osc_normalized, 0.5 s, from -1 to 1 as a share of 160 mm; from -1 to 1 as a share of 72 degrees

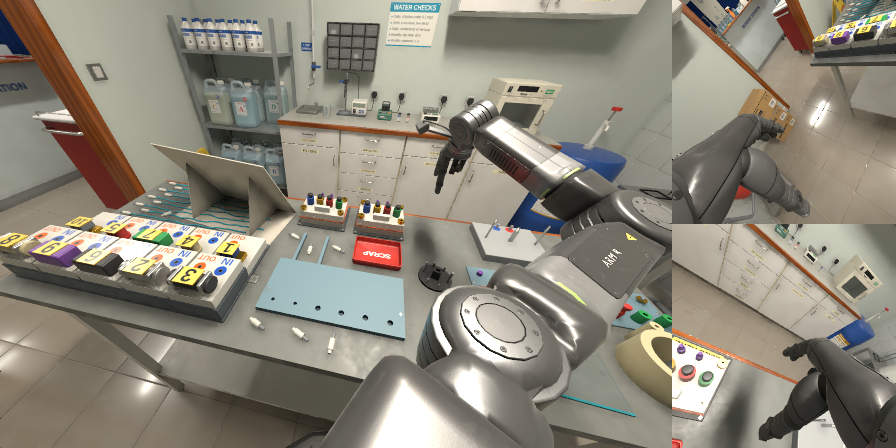R 237 -741 216, 0 0 -100, 34 -94 0, 96, tips 15 -12 123, 24 105 125, 7 106 125, -10 40 66, -22 39 59. L 260 522 387, 0 0 -100, -100 0 0, 96, tips 15 12 123, 21 -106 124, 4 -106 125, -13 -107 122, -28 -104 102. Base. Head -48 38. Camera 69 -65 538, 50 -59 -63, -74 -67 3

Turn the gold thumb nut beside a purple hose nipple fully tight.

[0.006, 0.011, 0.004, 0.000, 0.000, 0.000, -1.00, 0.000, 0.000, 0.000, 0.000, 0.000, 0.000, 0.000, 0.000, 0.000, 0.000, 0.000, 0.000, 0.000, 0.000, 0.000, 0.000, 0.000, 0.000, 0.000, 0.000, 0.000, -1.00, 0.000, 0.000, 0.000, 0.000, 0.000, 0.000, 0.000, 0.000, 0.000, 0.000, 0.000, 0.000, 0.000, 0.000, 0.000, 0.000, 0.000, 0.000, 0.000, 0.000]
